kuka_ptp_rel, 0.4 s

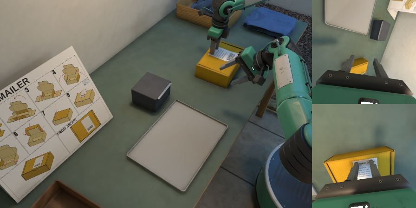R joints 107 -1 -117 59 -61 77 49, 694 52 80, 0 0 -100, 6 -100 0, 34. L joints 121 63 -111 134 63 -75 -11, 541 274 170, 67 5 -74, 74 5 68, 60. Torso joints 453. Base. Camera 335 1044 838, 37 -56 -74, -82 -57 1

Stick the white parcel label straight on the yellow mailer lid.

R: PTP_REL {A1 2.26, A2 1.76, A3 0.51, A4 5.11, A5 0.15, A6 -0.39, A7 2.78}
L: PTP_REL {A1 0.10, A2 0.03, A3 0.06, A4 0.24, A5 0.01, A6 -0.16, A7 0.15}
